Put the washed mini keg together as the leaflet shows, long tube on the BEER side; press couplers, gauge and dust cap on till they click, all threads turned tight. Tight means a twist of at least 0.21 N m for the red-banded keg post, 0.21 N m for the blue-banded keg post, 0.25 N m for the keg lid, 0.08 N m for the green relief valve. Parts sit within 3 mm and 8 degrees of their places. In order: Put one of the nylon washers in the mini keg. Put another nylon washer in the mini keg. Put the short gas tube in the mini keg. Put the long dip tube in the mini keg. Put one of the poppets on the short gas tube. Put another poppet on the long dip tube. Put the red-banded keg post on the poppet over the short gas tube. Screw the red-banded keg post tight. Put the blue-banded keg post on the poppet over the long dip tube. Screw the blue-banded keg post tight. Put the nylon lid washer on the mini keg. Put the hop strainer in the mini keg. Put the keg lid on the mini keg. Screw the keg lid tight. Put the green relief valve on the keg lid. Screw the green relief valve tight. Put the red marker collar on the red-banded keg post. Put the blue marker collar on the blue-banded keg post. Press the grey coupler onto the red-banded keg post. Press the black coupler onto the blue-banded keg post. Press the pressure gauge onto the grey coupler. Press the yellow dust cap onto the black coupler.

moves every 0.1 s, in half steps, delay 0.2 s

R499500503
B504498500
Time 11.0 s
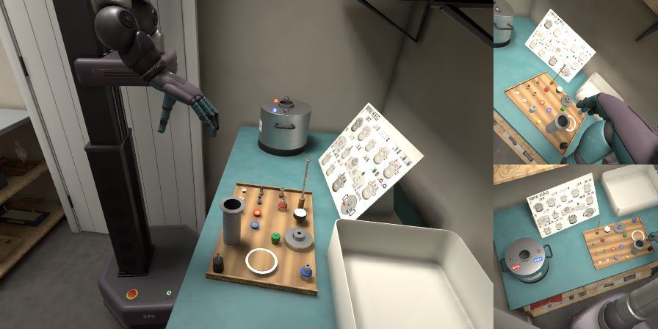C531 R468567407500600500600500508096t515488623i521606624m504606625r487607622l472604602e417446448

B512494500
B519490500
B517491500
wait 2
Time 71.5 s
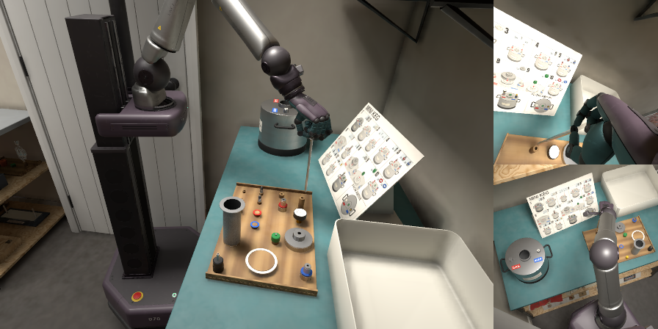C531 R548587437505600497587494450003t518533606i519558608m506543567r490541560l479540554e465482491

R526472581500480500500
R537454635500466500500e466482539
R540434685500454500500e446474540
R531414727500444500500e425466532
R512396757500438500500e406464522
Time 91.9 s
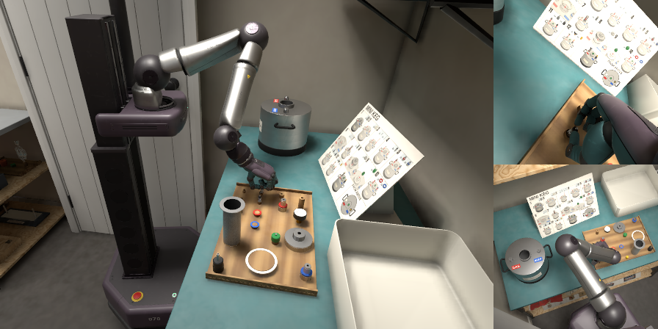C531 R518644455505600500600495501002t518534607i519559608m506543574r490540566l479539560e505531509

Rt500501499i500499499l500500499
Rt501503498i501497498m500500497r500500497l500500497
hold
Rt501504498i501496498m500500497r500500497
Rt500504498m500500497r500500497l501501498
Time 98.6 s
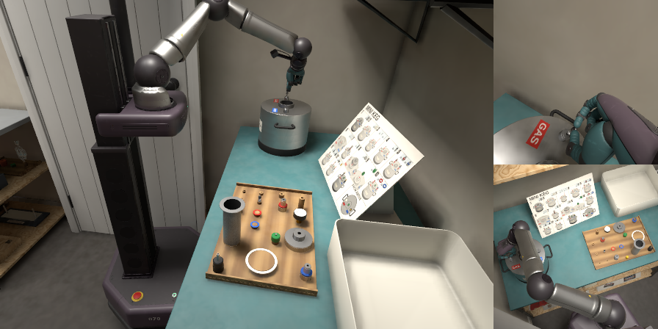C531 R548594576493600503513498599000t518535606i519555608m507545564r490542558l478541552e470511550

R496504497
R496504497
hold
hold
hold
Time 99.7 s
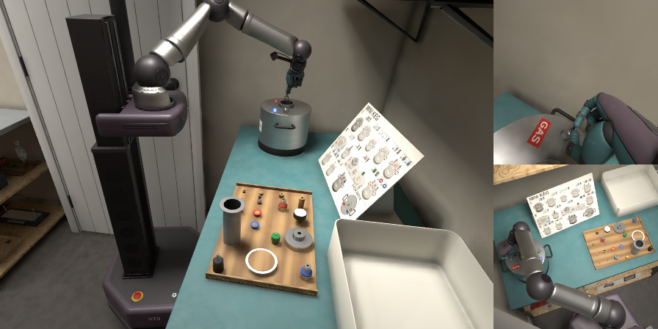C531 R548596576493600503513498599000t518535606i519555608m507545564r490542558l478541552e471512551

Rt500494501i500506500
Rt499496500i499507500m500499504r500498503l500498502
Rm500500506r500498504l500499504
Rm500500506r500498504
Rm500500506r500498503l500500503
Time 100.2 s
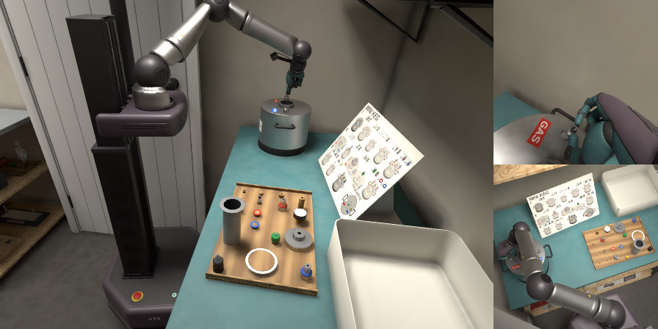C531 R548596576493600503513498599008t518530607i518562608m507544566r490541559l478540554e471512551

Rr500499503
Rl500500502
Rm500500501
Rr500501501l501500501
Rr500501501
Rr500501501
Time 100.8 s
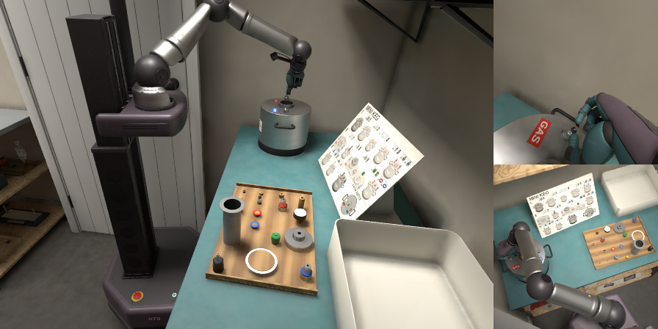C531 R548596576493600503513498599009t517530606i518563608m507544574r490540565l478540558e471512551

Rr500500501l500499501e505494491
R496500497r500500501e509480473
Re516466455
Re520460441
Re522460436
Re524466435
Re524470435
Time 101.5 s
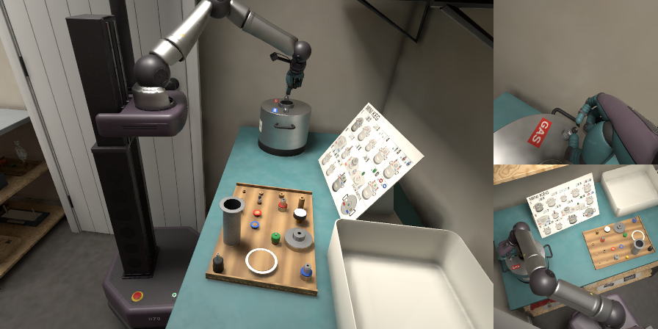C531 R548597576493600503513498599009t517530606i518564608m507544574r490540566l478539559e473508545

R499496498e524476435
Re524480435
Re525484437
hold
hold
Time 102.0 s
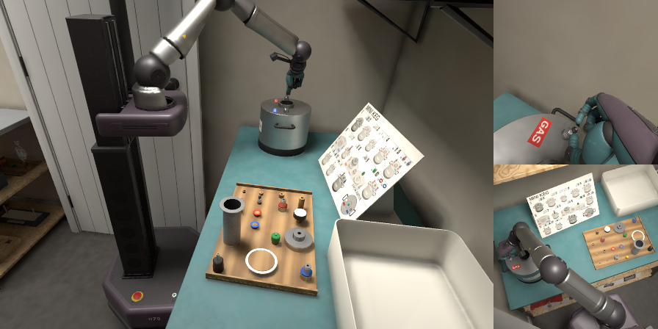C531 R548597576493600503513498599009t517530606i518564608m507544574r490540566l478539559e477502532

hold
hold
hold
hold
R496474493502502499500t500499500i499501500
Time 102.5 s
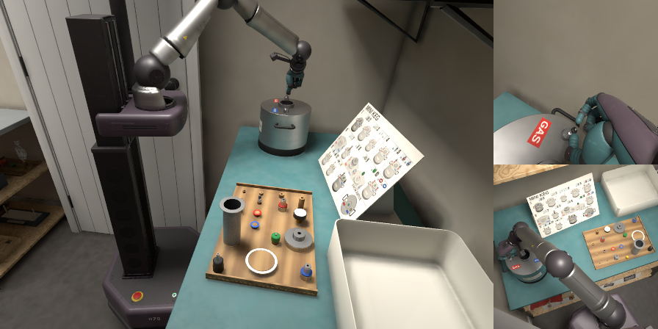C531 R548597576493600503513498599009t517530606i518564608m507544574r490540566l478539559e479500527

R494454483502506499500e480474483
R485450447501518497500i500501500e464454467
R475464408501528497500
R467490374499536498500
R462508358499540498500
R460524355499542498500
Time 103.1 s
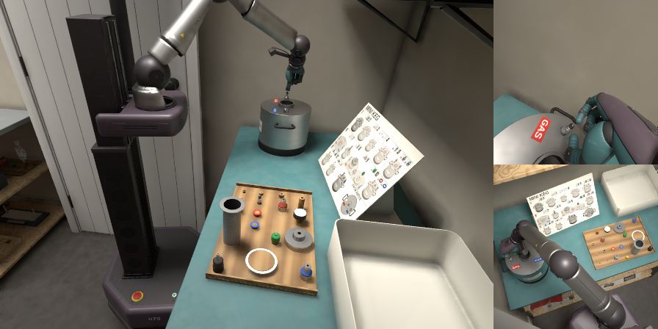C531 R547591570494600504520497598010t517529606i518565608m507544574r490540566l478539559e474494522

R462530354499542498500
R463536356499542498500
R461540357499542498500
R461542357499542498500
R461544357499542498500
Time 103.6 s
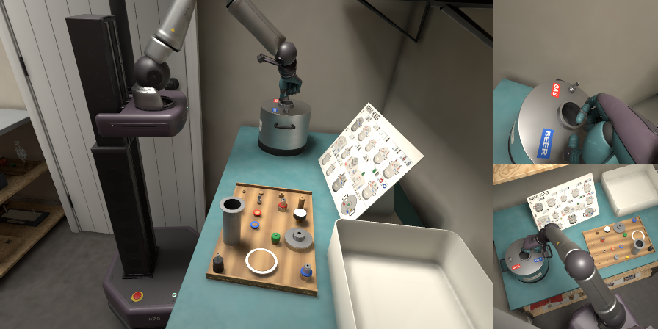C531 R540594542497600506547497588010t517529606i518565608m507544574r490540566l478539559e466485512

R462546358499542498500
R463548360499542498500
R463550360499542498500
R463550360499542498500
R461552361497542499500
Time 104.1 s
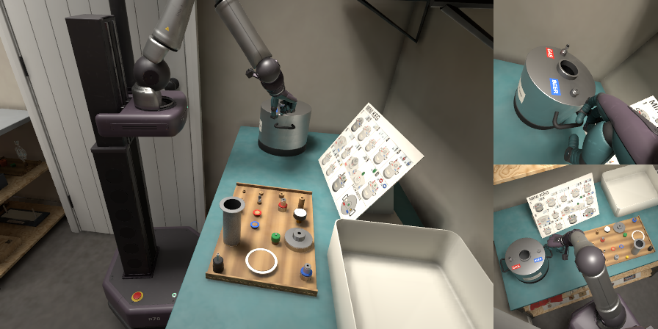C531 R533603514500600506570496571010t517529606i518565608m507544574r490540566l478539559e465483503

R462554363496542497500
R462556363496542497500
R464556364496542497500
R464558364497542499500
R465558366497542499500
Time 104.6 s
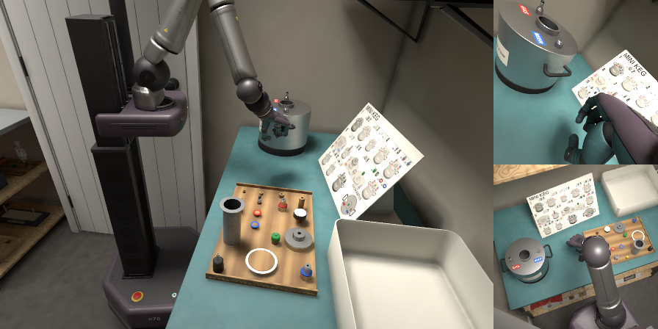C531 R527614486503600505587495548010t517529606i518565608m507544574r490540566l478539559e471486494

R464562366499542498500
R464564368499542498500
R464566373497540499500
R468566384497538499500
R475562412497530499500
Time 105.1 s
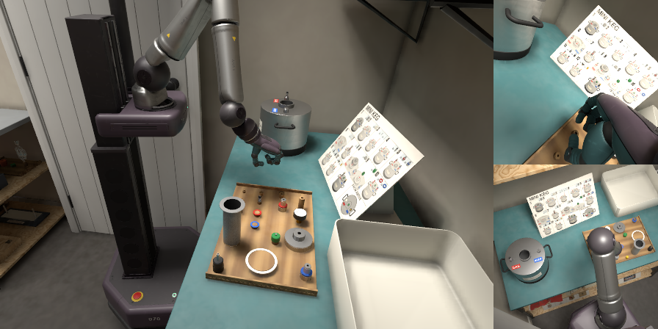C531 R520626459505600503598495521010t517529606i518565608m507544574r490540566l478539559e482496482

R483554442497522499500
R490536471
hold
hold
hold
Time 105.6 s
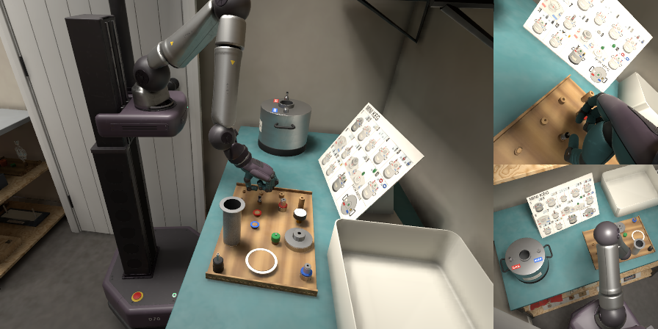C531 R516638442505600501600495502010t517529606i518565608m507544574r490540566l478539559e489507472

R498500501
hold
R498508501
R498520501
R499528503
R498532501
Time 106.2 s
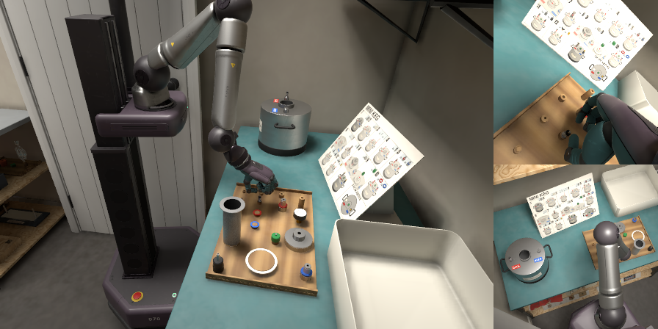C531 R516639442505600500600495501010t517529606i518565608m507544574r490540566l478539559e490508472

R498524501
hold
hold
hold
Rt500505500i500495500
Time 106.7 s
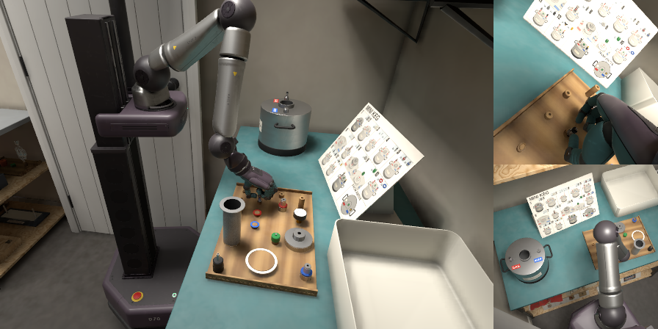C531 R516644442505600500600495501010t517529606i518565608m507544574r490540566l478539559e493513470

hold
Ri500495500
Rt500502500i501495500
Ri501495500
Rt500497500i501495500
Rt500496500
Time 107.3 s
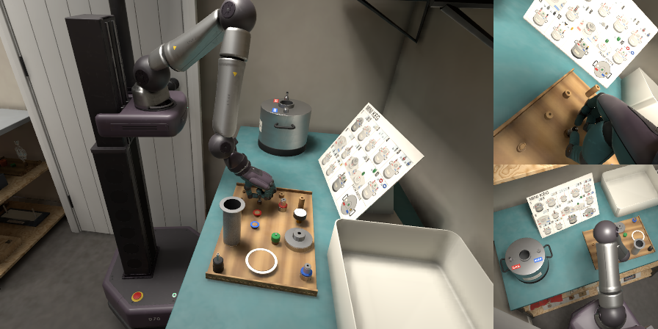C531 R516644442505600500600495501002t517534607i518559608m507544574r490540566l478539559e493513470

Rt500501499i500499499r500500499
Rt500505498i500498498m500500497r500500497l501500497
Ri500497498
Rm500500497r500500497
Rt501503499i501496498m500500497r500500497l501501498
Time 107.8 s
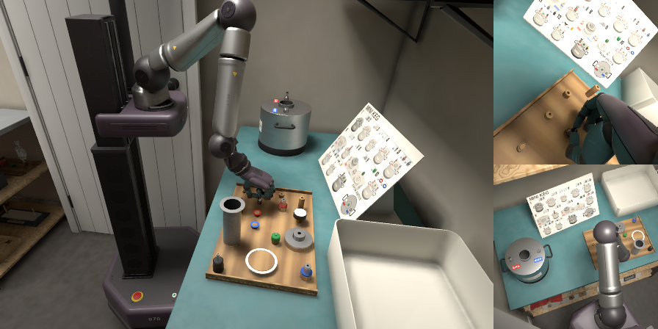C531 R516644442505600500600495501001t517534606i519555608m507544573r490540565l478539559e493513470

Rm500500497l501501498
Rm500500497r500500497l500500498
Rm500500497r500501497l500500498
hold
R500498500t500503499m500500497l500501498
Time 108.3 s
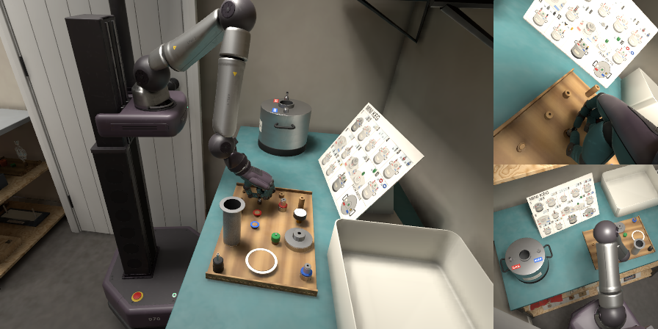C531 R516644442505600500600495501000t518535606i519555608m507544568r490540561l479540555e493513470

R500488500
R499472503m500501499r500501499l500501499
R503454514499496498500
R508438530499492498500
R516428559500486500500
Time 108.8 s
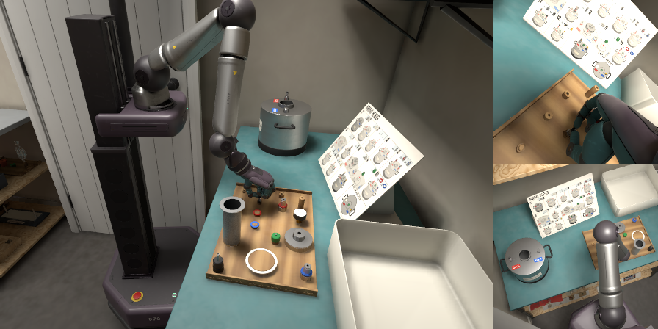C531 R516643442505600500600495501000t517535606i519555608m507544564r490541558l478541552e492512470

R523420584500482500500
R530416606500478500500
R533416617500476500500e436422578
R533420622500474500500e431428574
R534422624500474500500e428436566
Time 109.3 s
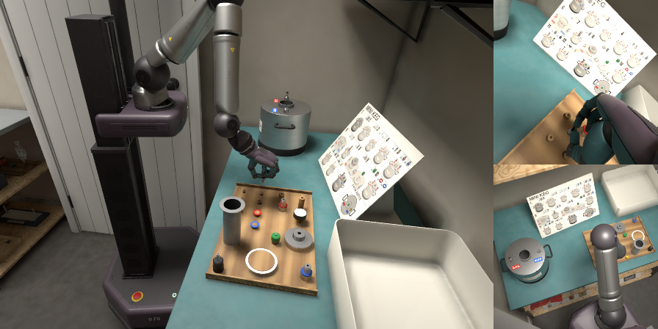C531 R519629454506600500599494510000t517535606i519555608m507545565r490541558l478541552e484498480

R534424624500474500500e425442557
R536426623502476499500e425448548
R535428626503476501500e428456540
R537428625501476502500
R537428626500474500500
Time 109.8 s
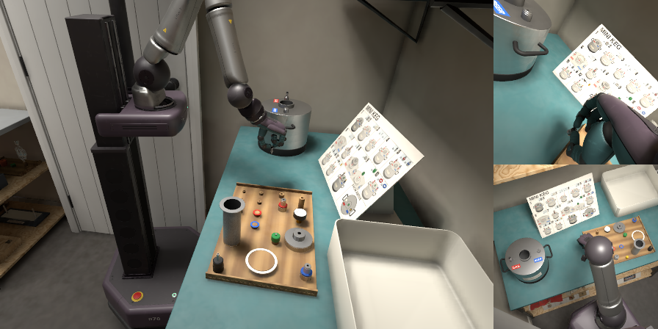C531 R526614478506600501596494527000t517535606i519555608m507545565r490541558l478541552e469485493

R537430626500474500500
R536432627502474499500
R537434629502476499500
R537436629502476499500
R537440629500476500500
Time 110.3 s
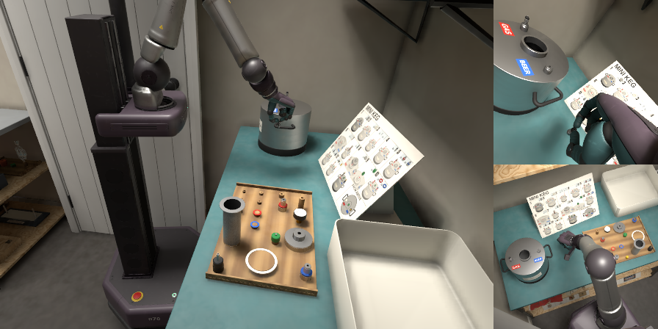C531 R534600504505600502590495543000t517535606i519555608m507545565r490541558l478541552e458479499

R537448625500476500500
R533460613500478500500
R524484586502484499500
R514506556502490499500
R505512529
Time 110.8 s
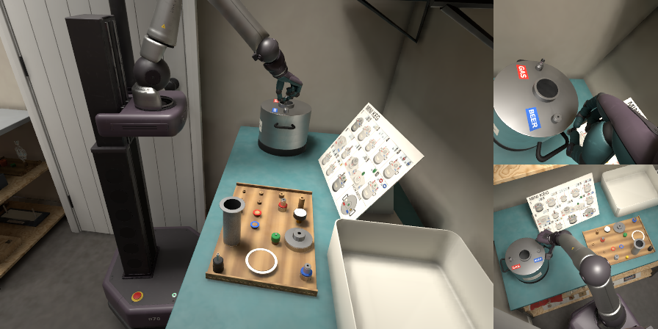C531 R542589529504600503582495558000t517535606i519555608m507545565r490541558l478541552e455479506

hold
hold
R499500498
hold
hold
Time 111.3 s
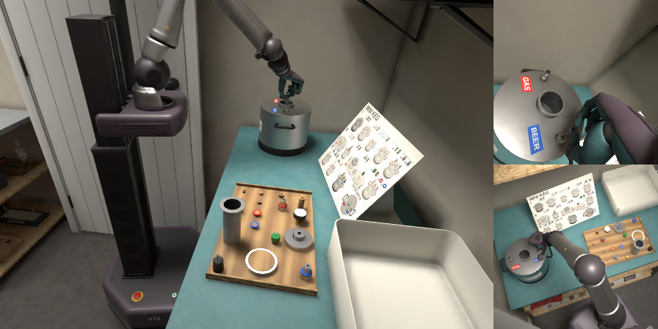C531 R544590537504600504579494561000t517535606i519555608m507545565r490541558l478541552e457480508

R499500498499500503500
R499504498495500509500
R501508497493500512500
R501510497
R499512498
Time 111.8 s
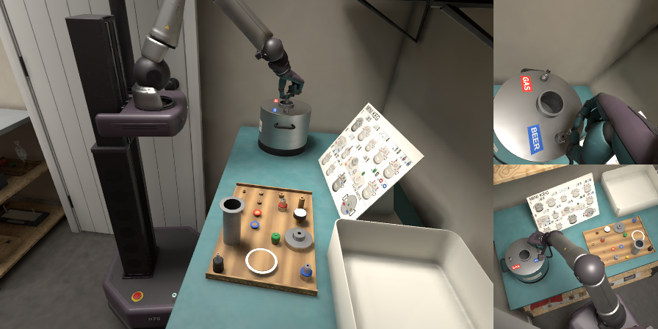C531 R544591537503600503579496561000t517535606i519555608m507545565r490541558l478541552e458480509

R498510496
R498512496
R498512496
R497510499
R497508499
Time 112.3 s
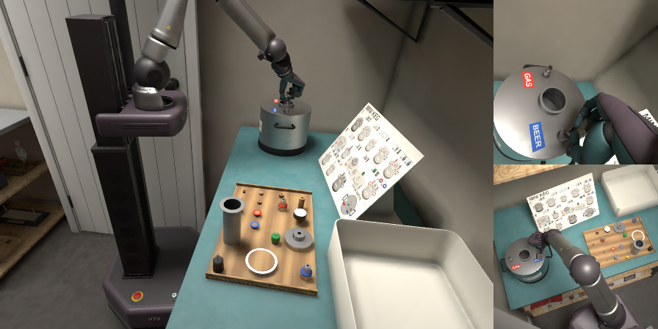C531 R544593536499600500579501561000t517535606i519555608m507545565r490541558l478541552e460482511

R497506499
hold
R498504496
R498504496
R498504496
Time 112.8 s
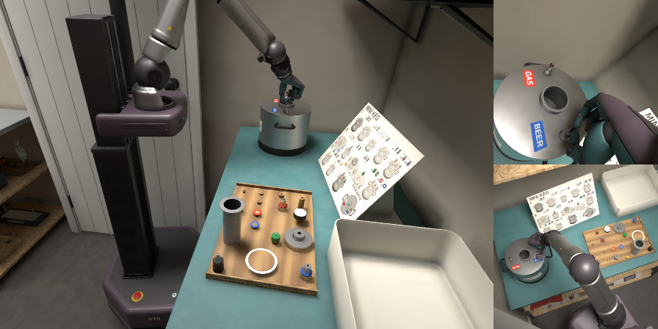C531 R544595536499600500579501561000t517535606i519555608m507545565r490541558l478541552e461482511

hold
hold
hold
R499502498
R499504498t500502499i500497499r500501500
Rt500501500i500499500
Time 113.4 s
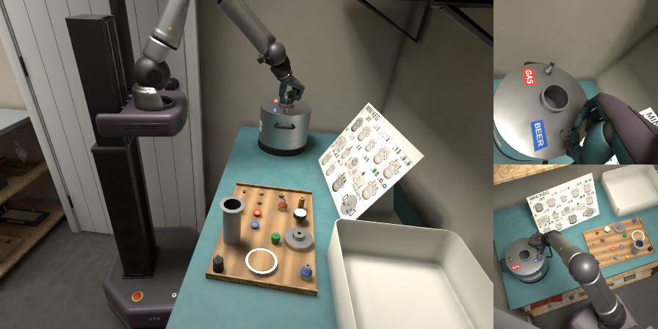C531 R544596536499600500579501561000t517535606i519555608m507545565r490541558l478541552e462483511

R497502499t500499500i500501500r500499500
Rt500496501i500504500r500499500
Rt500494501i500506500
Rt500496500i499508500m500499504r500500503l500498502
Rt500499500m500500506r500500504l501498503
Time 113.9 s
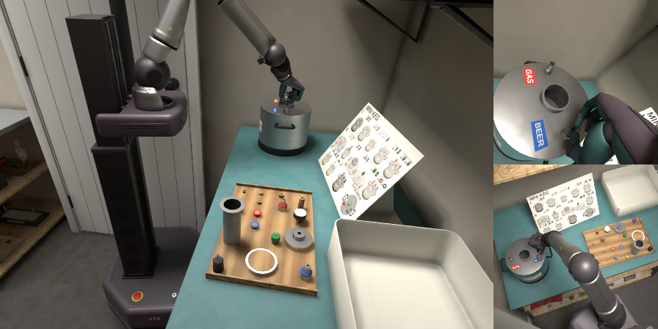C531 R544597536499600500579501561002t517533606i519556608m507545565r490541558l478541552e462483511

Rt500501499m499500506r500499503l500499505
Rm499500505r500500502
Rm500499504r500500502l500500503
hold
Rr499500502l501500502
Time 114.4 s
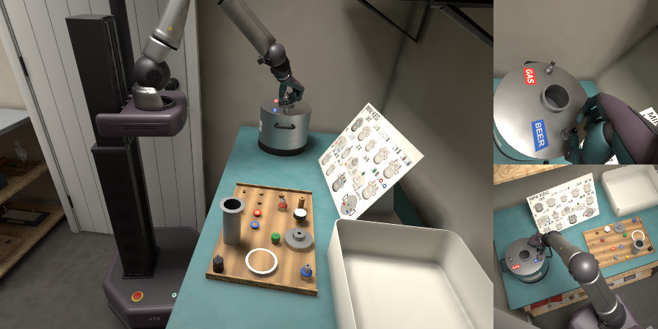C531 R544597536499600500579501561009t517530606i518564608m506544571r491540562l478539557e462483511

Rr499500502
hold
Rr500500502
R498490496
R498476496
R499464498
R499458498
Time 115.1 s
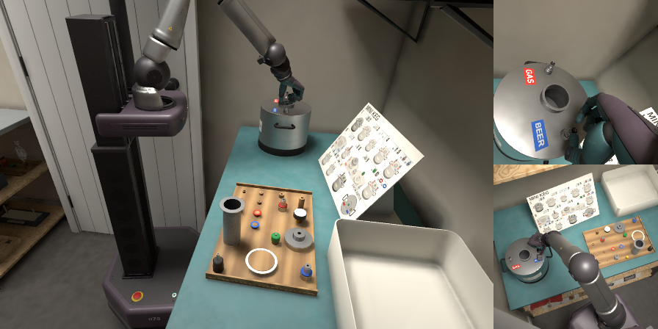C531 R544596536499600500579501561009t517530606i518564608m507543574r490541566l479539560e462483511

R497464499
hold
hold
hold
R498498496
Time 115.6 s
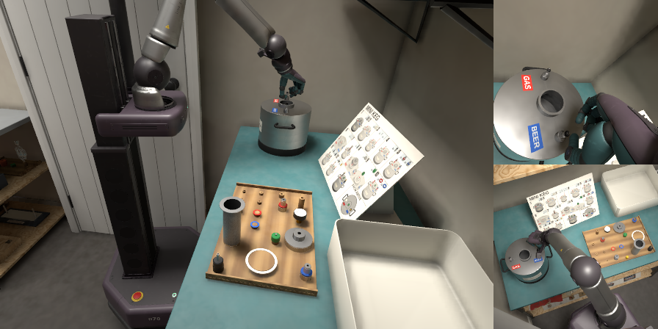C531 R544590536499600500579501561009t517530606i518564608m507543574r490541566l479539560e458481512

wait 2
Rt501497505i499504506m499500505
Rt501486514i500517515m499505522
Rt501474518i502532517m498528544
Rt498465512i505534509m499552544
Rt497471503i506523501m500551527
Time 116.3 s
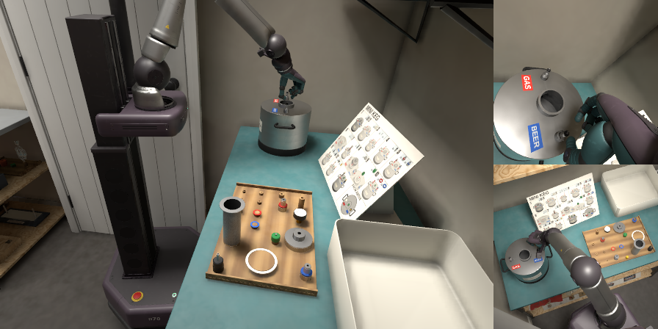C531 R544590536499600500579501561023t518522616i517575620m506545589r490541566l479539560e457481512

Ri504510498m503537507
Ri502503499m502518500
hold
hold
hold
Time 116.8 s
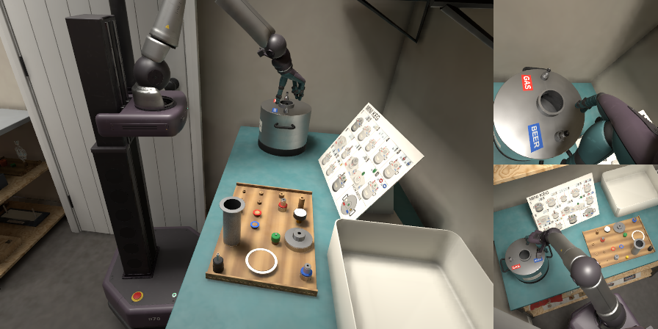C531 R544590536499600500579501561096t515488623i523604625m506605625r490541566l479539560e457481512

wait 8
R497496475500504500500t500508501i500497500m500495500
R494494447500508500500t500517501i500489500m500488500
R489504410500516500500t499516501m500488500
R486518384500520500500t499514500i501493499m500488500
R485532369500522500500t500514500i501492499m500488500
R484540363500524500500t500514500i500488500m500488500e518502451
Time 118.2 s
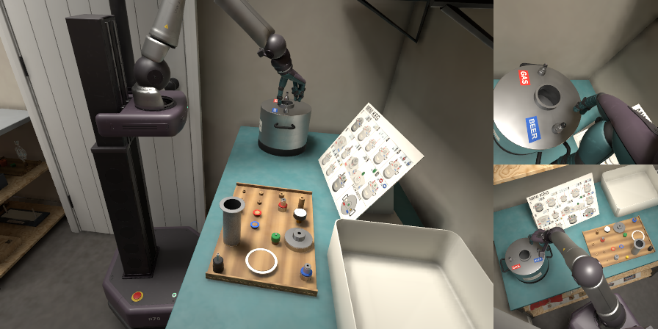C531 R543589530499600500581501558077t515502624i523593626m506596625r490541566l479539560e457480510

R482546364500524500500t500506500i500488500m500488500e525504450
R482548364499524498500t500503500i500488500m500489500e529508450
R482550364499524498500t500502500i500495500m500495500
R482552364499524498500i500496500m500496500
R483554366500524500500t500499500i500499500m500499500
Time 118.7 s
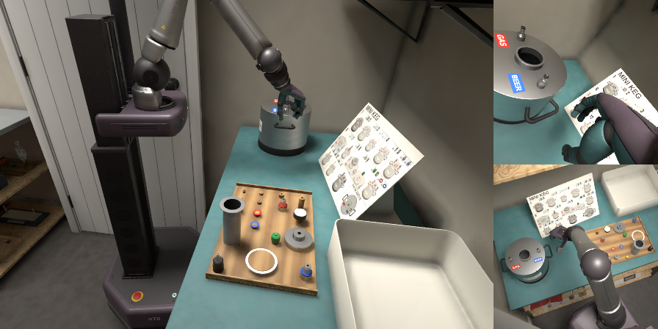C531 R541597504499600501590501545047t515517624i524578625m506578625r490541566l479539560e460480501

R483554366500524500500t501508499i499494499m500494499r500500499l500500499
R484556367500524500500t500502500i500499500m500499500r500499500l500499500
R484558367499524498500t501510499i500495499m500495499r500500499l500500499
R485560369499524498500t500498501i500502501m500502501r500500501l500500501
R485562369499526498500i500502500
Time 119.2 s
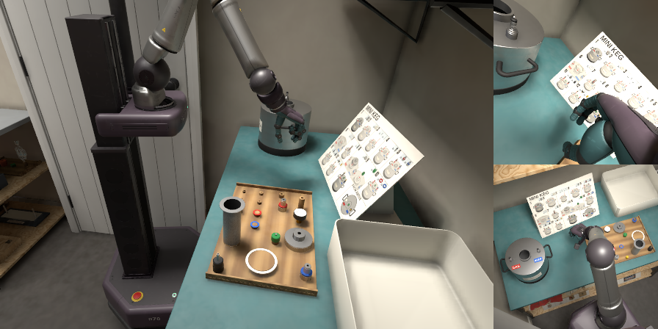C531 R538608477499600501596501529035t515522624i523572625m506572625r490540565l479539559e469485492

R483564370499526498500
R482566373498524501500m500501500
R484568381498524501500
R487568391498522501500
R489564419499518498500
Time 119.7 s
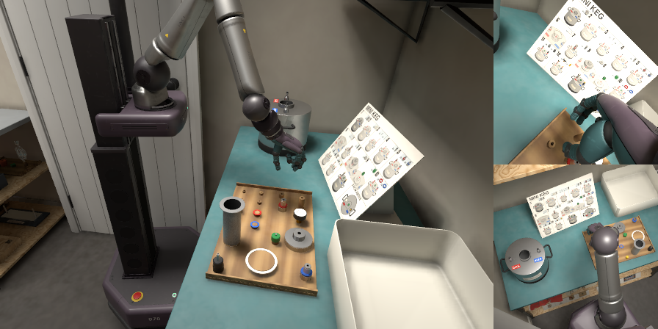C531 R535621452500600501599500513038t515521625i523574625m506574626r490540566l478539560e480494480

R492554448499512498500
R495536476
hold
hold
hold
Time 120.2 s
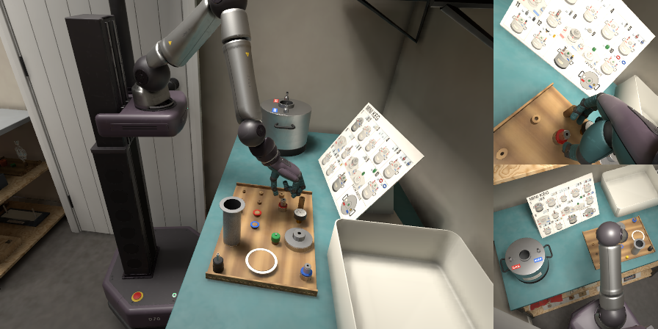C531 R534633436500600500600500501039t515520625i524574625m506574625r490540566l478539560e487504471

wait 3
R499498503
hold
hold
R499514503
R499530503
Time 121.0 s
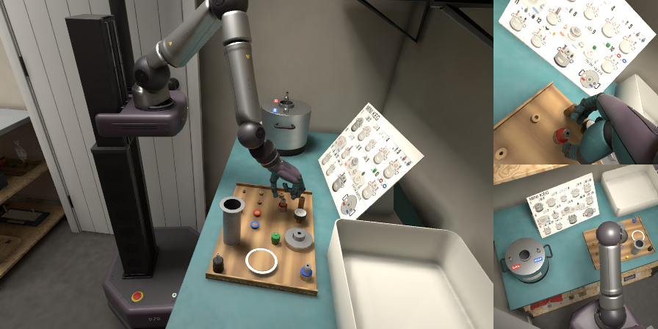C531 R534634436500600500600500501039t515520625i524574625m506574625r490540566l478539560e487505470

R498546501
R498552501
R497548499
R498540501
R497524499
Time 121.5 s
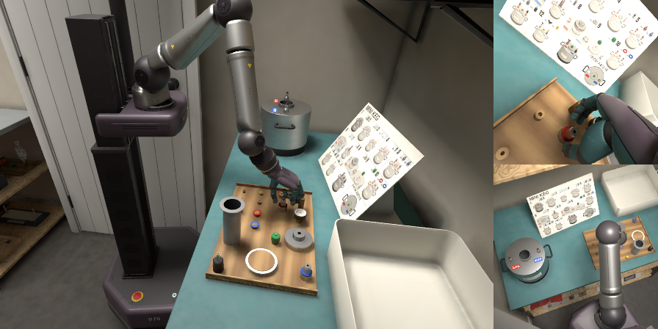C531 R534640436500600500600500501039t515520625i524574625m506574625r490540566l478539560e490509469

hold
hold
R498500501t500507500i500496501m500495500
hold
Ri500495500m500495500
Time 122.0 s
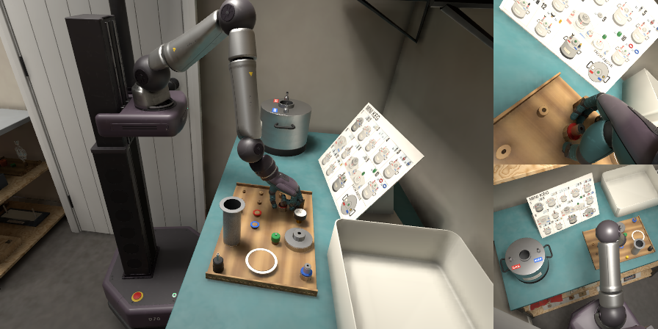C531 R534645436500600500600500501038t515520625i524574625m506574625r490540566l478539560e493514467

Ri500493500m500495500
Rt500500499i500493500m500495500
Ri500494500m500495500
Rt500506499i500497499m500498499
Rt501516497i499495498m500496498r500500498l501500498
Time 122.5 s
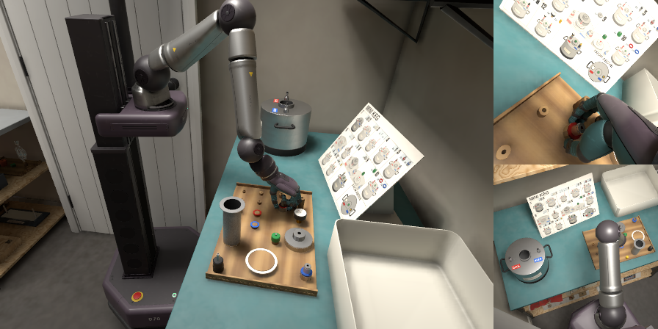C531 R534645436500600500600500501025t515526625i524565626m506566626r490540566l478539560e493514468

Rt502524493i499492497m500493496r500500497l501500497
Rt502524492i498489496m499490496
Rt502523492i498487496m499488495r500500497l501500497
Rr500500497
Rl501500498
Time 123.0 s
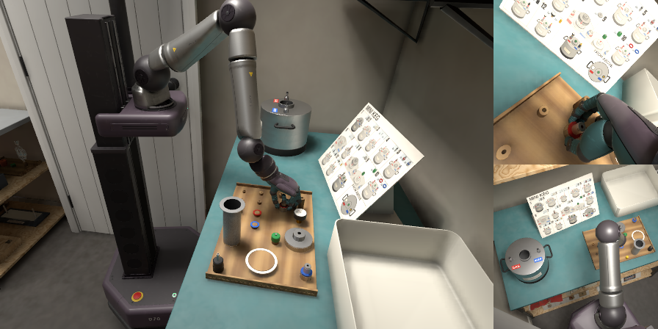C531 R534645436500600500600500501021t516530624i524565626m506566625r490540563l479539557e493514468

Rt501519494i499489497m500491497r500500497l500500498
Rt500515495i499491497m500492497l500500498
Rr500501497l500500498
Rl500501498
R498490501i498492498r500501498
R500478500
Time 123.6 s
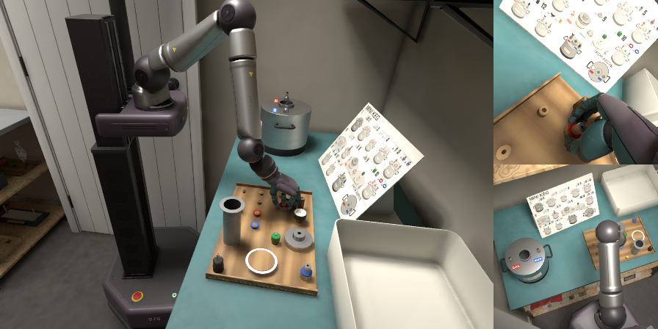C531 R534645436500600500600500501021t515529624i524564625m506565625r490540559l479539554e493514468

R505460506500498500500t501516496r500501499l500501499
R516442514500494500500
R526424534500488500500
R534412559500484500500t502519495i499490497m500491497r499501499l500501499
R537408584500480500500t502521493i498489496m500490496
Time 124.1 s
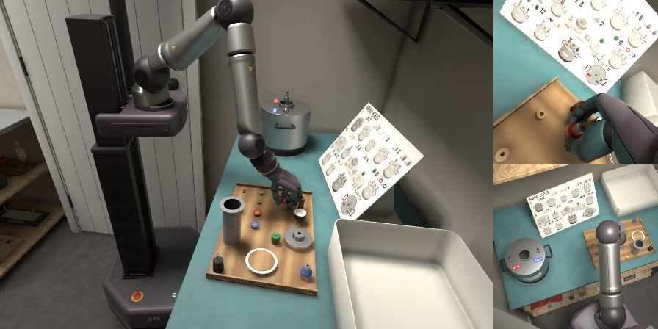C531 R535640437500600500600500502021t515529624i524564625m506565625r490542557l478541552e491510469

R535410603500480500500t502523492i498488496m500489496
R532416616500480500500
R529424622500480500500r500501500
R524430626500480500500
R523434629500478500500
